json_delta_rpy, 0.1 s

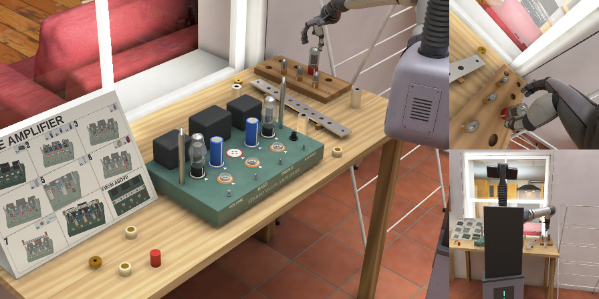R 478 -565 152, 0 1 -100, 87 -50 -1, 58, tips 13 4 104, 20 74 106, 5 75 105, -8 34 55. Base. Camera -72 1482 1080, 32 -78 -54, -92 -40 2

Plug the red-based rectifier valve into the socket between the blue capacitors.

{"arm": {"position": {"x": 0.5, "y": 0.3, "z": 0.1}}, "base": {"forward": 0.7, "left": -16.1, "turn_left": -0.1}}
